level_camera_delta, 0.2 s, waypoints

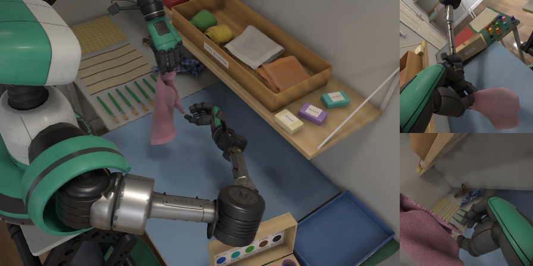R -21 863 852, -86 29 42, 44 0 90, 21, tips 15 30 124, 21 65 125, 4 67 125, -13 68 121, -27 69 109. L -99 698 873, 0 100 0, -52 0 86, 0, tips 19 -44 123, 21 -59 126, 4 -55 124, -12 -52 121, -28 -55 109. Base. Camera 1092, 1 75 67, 100 -1 0

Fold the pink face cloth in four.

R490501512500493500502t500497500i500501500m500499499r500500500l500501500 L500500500t498490496i499509496m500503498r500500500 B500500500
